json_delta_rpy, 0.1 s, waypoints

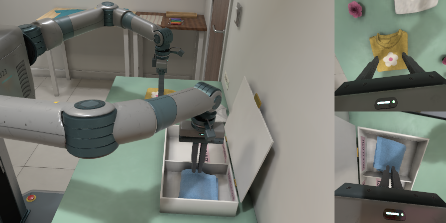R 727 -130 80, 0 0 -100, -100 0 0, 8. L 581 413 62, 0 0 -100, 3 -100 0, 87. Base. Camera 639 -818 723, -2 84 -54, 100 4 4

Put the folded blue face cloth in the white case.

{"right": {"position": {"x": 3.0, "y": 3.0, "z": -20.5}, "rotation": {"roll": -0.3, "pitch": -0.1, "yaw": 0.0}, "grip": 0.07}, "left": {"position": {"x": -0.5, "y": 0.3, "z": -0.4}}, "base": {"forward": -0.5, "left": -0.4, "turn_left": 0.0}}
